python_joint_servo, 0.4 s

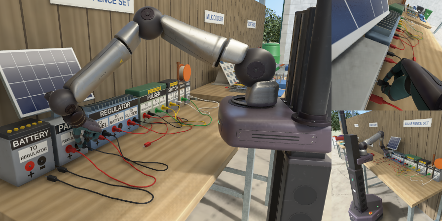R joints 4 68 36 73 105 -83 -6, 625 18 62, 31 -15 -94, -39 -92 1, 1, tips 13 35 124, 16 58 126, 7 45 63, -10 43 56, -22 42 51. Torso joints 742. Base. Camera 175 799 425, 18 -94 -27, -98 -19 0
arm.servo_j([0.073, 1.193, 0.621, 1.282, 1.836, -1.448, -0.112])
arm.gripper.move(0.001)
arm.move_thumb(0.013, 0.035, 0.124)
arm.move_index(0.016, 0.058, 0.126)
arm.move_middle(0.007, 0.045, 0.063)
arm.move_ring(-0.010, 0.043, 0.056)
arm.move_little(-0.022, 0.042, 0.051)
torso.move(0.742)
base.move(0.000, 0.000, 0.000)

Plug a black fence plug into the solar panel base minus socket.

arm.servo_j([0.071, 1.208, 0.618, 1.239, 1.829, -1.444, -0.134])
arm.gripper.move(0.000)
arm.move_thumb(0.019, 0.062, 0.112)
arm.move_index(0.022, 0.028, 0.112)
arm.move_middle(0.007, 0.045, 0.062)
arm.move_ring(-0.010, 0.042, 0.056)
arm.move_little(-0.022, 0.042, 0.050)
